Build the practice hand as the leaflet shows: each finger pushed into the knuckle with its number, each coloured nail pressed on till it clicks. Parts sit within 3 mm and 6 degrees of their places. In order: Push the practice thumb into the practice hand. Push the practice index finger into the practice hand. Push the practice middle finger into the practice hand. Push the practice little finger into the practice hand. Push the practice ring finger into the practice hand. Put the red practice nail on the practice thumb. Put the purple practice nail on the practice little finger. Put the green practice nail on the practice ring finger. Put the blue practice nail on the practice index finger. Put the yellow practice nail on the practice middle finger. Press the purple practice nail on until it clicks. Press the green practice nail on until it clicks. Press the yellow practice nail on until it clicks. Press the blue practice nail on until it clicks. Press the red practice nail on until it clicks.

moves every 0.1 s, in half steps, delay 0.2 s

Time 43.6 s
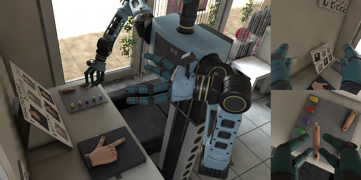C540 R454706511470588463421500562027t519479632i519522631m481514630r481486631e508611580 L509588369407510535534489594112t519566631i519434631m481434631r481566631e570658358

R502484498
R502470490
R496470461500502500500
R492480424500506500500
R483490386500508500500
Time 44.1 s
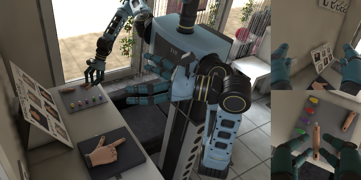C540 R454703510470588463421500562027t519479632i519522631m481514630r481486631e508610580 L509588369407510535534489594112t519566631i519434631m481434631r481566631e570658358

R481494363500512500500
R483496350500512502500
R490496345500514502500
R500496342498514502500
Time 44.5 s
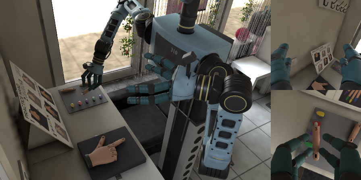C540 R451702492469588465425500566027t519479632i519522631m481514630r481486631e488620574 L509588369407510534533489594112t519566631i519434631m481434631r481566631e570658357

R514496344498514502500
R532496347498516502500e380534344
R549496352498516502500
R568498361500516502500
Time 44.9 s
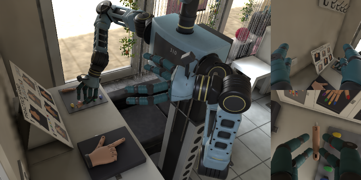C540 R451702466466588467430500572027t519479632i519522631m481514630r481486631e464627552 L509588369407510534533489594112t519566631i519434631m481434631r481566631e570658357

R589498372500516500500
R607498385498516500500
R623498400498514500500
R633498413498514500500e513546338
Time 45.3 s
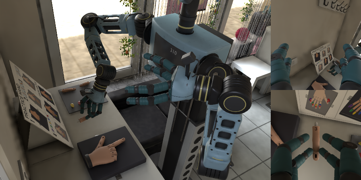C540 R462701442463588471438499578027t519479632i519522631m481514630r481486631e454634523 L509588369407510534533489594112t519566631i519434631m481434631r481566631e570658357

R639498424498512500500
R644498435498512500500
R644500443498512500500e558524349
R631510451498510500500e560500360
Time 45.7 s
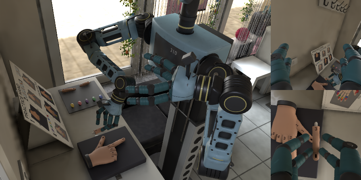C540 R484701427460588474444500583027t519479632i519522631m481514630r481486631e458642496 L509588369407510534533489594112t519566631i519434631m481434631r481566631e570658357

R609522462500508500500e560496384
R568540476e545506430
R530552488
R505550497498500498500
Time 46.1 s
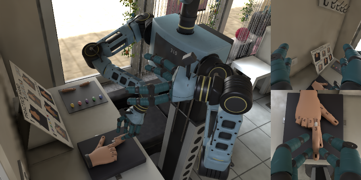C540 R505704419458588476450500586027t519479632i519522631m481514630r481486631e468643476 L510588368407510534533489594112t519566631i519434631m481434631r481566631e570658357

R496540499498500498500
R496522501
R500510502
hold
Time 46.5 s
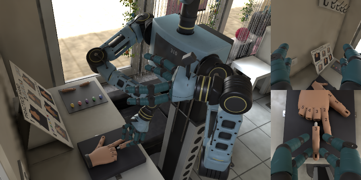C540 R506712418459588476450500587027t519479632i519522631m481514630r481486631e469646475 L509588369407510535534489594112t519566631i519434631m481434631r481566631e570658357

hold
hold
hold
hold
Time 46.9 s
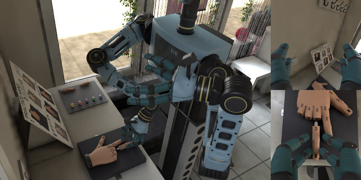C540 R506713417459588476450500587027t519479632i519522631m481514630r481486631e469646475 L509588368407509535534489594112t519566631i519434631m481434631r481566631e570658357

hold
R499498504
hold
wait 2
R494500499500502500500
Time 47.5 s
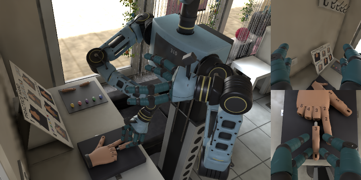C540 R506712418459588476450500587027t519479632i519522631m481514630r481486631e469646475 L509588368407509535534489594112t519566631i519434631m481434631r481566631e570658357

R488500498
R484500496
R483498493500502500500
R481498493
R483498493
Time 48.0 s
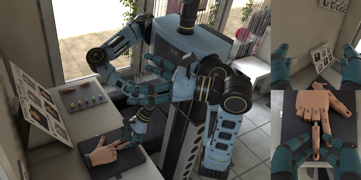C540 R504713417459588477451500587027t519479632i519522631m481514630r481486631e469645476 L509588368407509535534489594112t519566631i519434631m481434631r481566631e570658357

R486500496
hold
hold
hold
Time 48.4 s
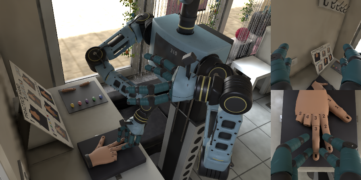C540 R501713415459588477451500587027t519479632i519522631m481514630r481486631e468645476 L509588368407509535534489594112t519566631i519434631m481434631r481566631e570658357

hold
Rm500502500r500498500
Rm500503500r500497500
Rm500504500r500496500
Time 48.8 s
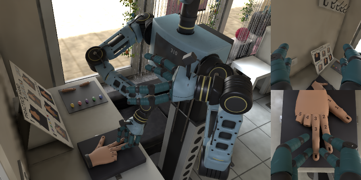C540 R501713415459588477451500587027t519479632i519522631m481515630r481485631e468645476 L509588369407509535534489594112t519566631i519434631m481434631r481566631e570658357

hold
Rm500499500r500499500
Rm500499500r500501500
hold
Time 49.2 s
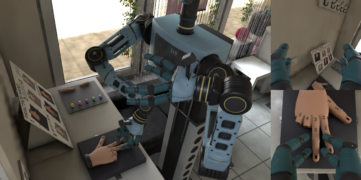C540 R501713415458588477452500587027t519479632i519522631m481518630r481482631e468645476 L509588368407509535534489594112t519566631i519434631m481434631r481566631e570658357

R502498502
Rm500500501
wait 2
R503486505t500501500i500498500m500503500r500497501
R507468507
R513444510
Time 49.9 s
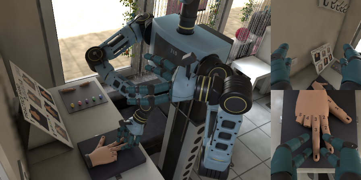C540 R501712415458588477452500587027t519479632i519522631m481517631r481483631e468645476 L509588368407509535534489594112t519566631i519434631m481434631r481566631e570658357

R513432518500504500500
R496444540500522500500r500499500e486466502
R472468564500544500500e478460511
R452488590500566502500e472462522
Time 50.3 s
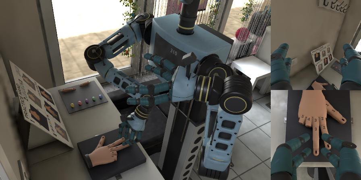C540 R503704417458588477453500588024t519480632i519520631m481520631r481481631e466641476 L509588368407509535534489594112t519566631i519434631m481434631r481566631e570658357

R441498604502578500500e469456530
R436500612502584500500e466452539
R436500616502586500500e466454547
R436500616502586500500e467462560
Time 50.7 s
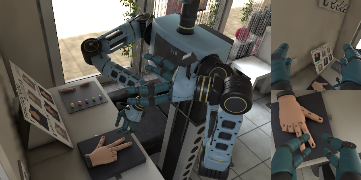C540 R495701431453588493487501599024t519480632i519520631m481520631r481480631e461633481 L509588368407509535534489594112t519566631i519434631m481434631r481566631e570658357

R438498616502586500500e466476578
R438498616504586501500
R440500616502586500500
R440500616502586500500
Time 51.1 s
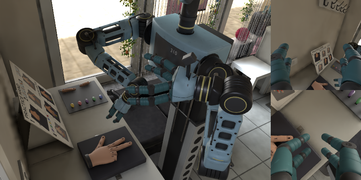C540 R484701451456588516535501594024t519480632i519520631m481520631r481480631e455628494 L509588368407509535534489594112t519566631i519434631m481434631r481566631e570658357

R440500614502586500500
R442500614502586500500
R442500612502586500500
R442500612502586500500
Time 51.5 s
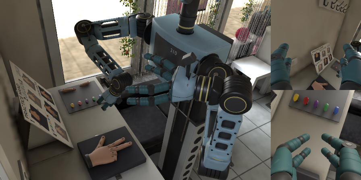C540 R474701470469588535575500566024t519480632i519520631m481520631r481480631e452628514 L509588369407509535534489594112t519566631i519434631m481434631r481566631e570658357

R442500610502586500500
R442500610502586500500
R445500609502586500500
R445500609502584500500
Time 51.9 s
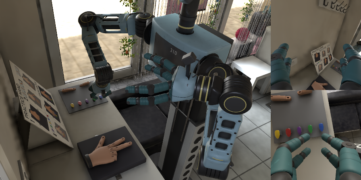C540 R465701488490588546597500522024t519480632i519520631m481520631r481480631e456626536 L509588369407509535534489594112t519566631i519434631m481434631r481566631e570658358

R443500607502584500500
R443500605502584500500
R444500603502584500500
R444498603502584502500
